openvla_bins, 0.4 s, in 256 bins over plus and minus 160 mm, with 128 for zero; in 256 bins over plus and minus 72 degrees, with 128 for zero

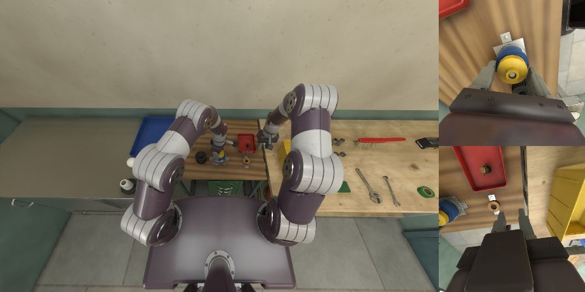R 242 3 817, 0 54 84, 100 -1 1, 30. L -1 40 871, 0 54 84, -47 74 -48, 67. Base. Head 0 57. Camera 834, 0 -54 -84

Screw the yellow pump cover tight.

128 128 128 128 128 128 80 128 128 128 128 125 124 182 128 128 128 128 128
